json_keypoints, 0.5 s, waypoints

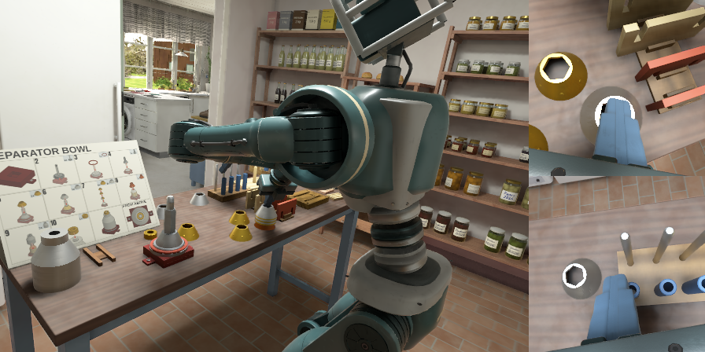R 629 -114 125, 57 6 -82, 11 -99 0, 0. L 379 -85 83, 50 -28 -82, -49 -87 0, 0. Base. Camera -257 727 470, 61 -74 -28, -75 -65 10
{"right": {"points": [560.1, -121.9, 223.5, 627.6, -104.4, 125.3, 629.8, -124.3, 125.3]}, "left": {"points": [318.6, -51.1, 181.6, 373.7, -93.8, 83.4, 383.6, -76.4, 83.4]}, "base": [0.0, 0.0, 0.000]}

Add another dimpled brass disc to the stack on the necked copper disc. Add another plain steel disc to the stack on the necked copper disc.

{"right": {"points": [558.4, -86.5, 204.6, 625.7, -67.3, 106.4, 628.3, -90.7, 106.5]}, "left": {"points": [340.7, -18.4, 198.2, 391.7, -66.5, 100.1, 404.8, -47.0, 100.1]}, "base": [0.1, 0.0, 0.000]}
